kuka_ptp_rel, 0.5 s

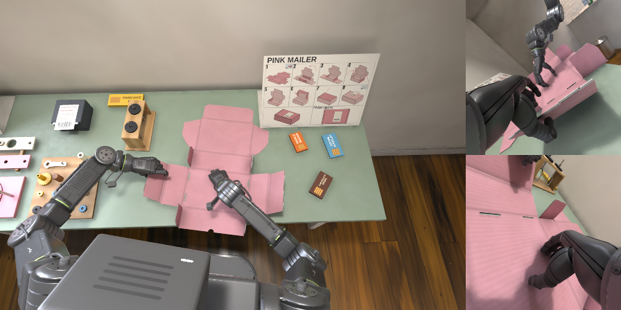R joints 17 18 -54 96 11 -56 22, 433 4 15, 1 0 -100, 83 56 0, 49, tips 12 8 105, 17 69 105, 4 70 105, -11 71 102, -23 73 92. L joints 20 48 -39 79 114 -64 -94, 433 213 66, 3 -36 -93, -6 93 -36, 29, tips 13 -11 90, 13 -68 91, 5 -36 62, -8 -34 56, -18 -33 50. Torso joints 894. Base. Camera 133 -88 1042, 39 4 -92, 10 -100 0

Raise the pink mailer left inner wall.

R: PTP_REL {A1 0.03, A2 0.01, A3 0.01, A4 -0.03, A5 0.06, A6 0.03, A7 -0.03}
R: GRIP(49.9)
R: SET_index({index_x 1.0, index_y 1.2, index_z 0.0})
L: PTP_REL {A1 6.66, A2 -1.79, A3 -9.31, A4 17.34, A5 -26.02, A6 10.40, A7 36.66}
L: GRIP(28.3)
SET_base({forward 0.0, left 0.3, turn_left 0.04})
